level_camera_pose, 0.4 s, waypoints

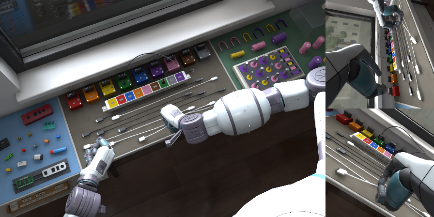R 20 1251 419, -5 100 -3, -46 0 89, 0, tips 24 49 134, 28 65 136, 9 54 86. L -254 1116 288, -47 66 59, -68 16 -72, 13, tips 21 -34 154, 23 -82 155, 9 -54 93. Base. Camera 1299, 0 93 37, 100 0 0
R505813355495600497454500589000t500500500i500500500m500500500 L437779322453566559432516428013t500500500i500500500m500500500 B500500500

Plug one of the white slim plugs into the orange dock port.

R521794363496600497441500581000t502511493i503489493m500500494 L441779324454566560431516430013
